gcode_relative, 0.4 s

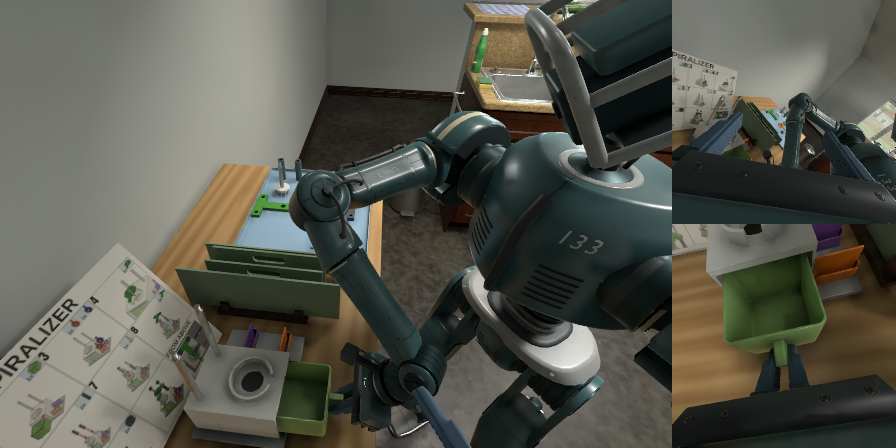R 412 -30 45, 51 -34 -79, -55 -84 1, 11. L 483 135 423, -7 -99 -10, -91 2 42, 110. Base. Camera 537 190 715, -35 -66 -66, -89 46 1

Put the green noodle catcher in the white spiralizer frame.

T1 G91 G1 X12.3 Y-7.9 Z-0.2 A0.1 B0.1 C-0.5 S0.5
